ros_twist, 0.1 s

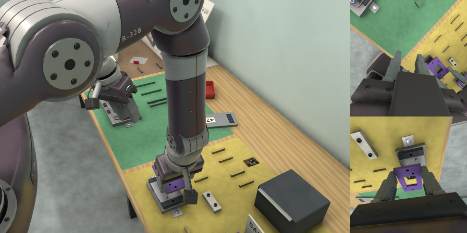R 420 -9 69, 4 35 -94, -100 4 -3, 54. L 381 186 147, 32 0 -95, 55 -82 18, 33. Base. Camera 185 -504 674, 35 72 -60, 90 -43 0

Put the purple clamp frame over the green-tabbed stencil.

right_twist: {linear: {x: 0.000, y: 0.000, z: 0.000}, angular: {x: 0.00, y: 0.00, z: 0.00}}
right_gripper: {position: 0.044}
left_twist: {linear: {x: 0.000, y: 0.000, z: 0.000}, angular: {x: 0.00, y: 0.00, z: 0.00}}
left_gripper: {position: 0.033}
cmd_vel: {linear: {x: 0.000, y: 0.000}, angular: {z: 0.00}}
